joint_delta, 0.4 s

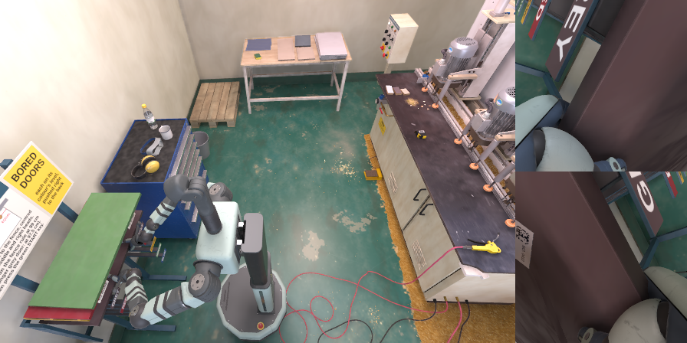R joints 71 22 78 71 5 39 100, 701 -82 111, 98 17 13, 13 1 -99, 12, tips 12 28 102, 18 53 105, 3 53 104, -11 53 100. L joints 71 24 76 74 6 42 100, 694 95 108, 98 -17 12, -13 -3 99, 12, tips 12 -25 104, 18 -50 105, 2 -49 104, -11 -49 101. Torso joints 824. Base. Camera -227 499 1452, 9 -64 -77, -100 -5 -8

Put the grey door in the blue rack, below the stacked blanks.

R496493491482473491493488t500503499i500496499m500498499r500499500 L497493496481485489496488t500495498i500505498m501503499r500500500 B500500500
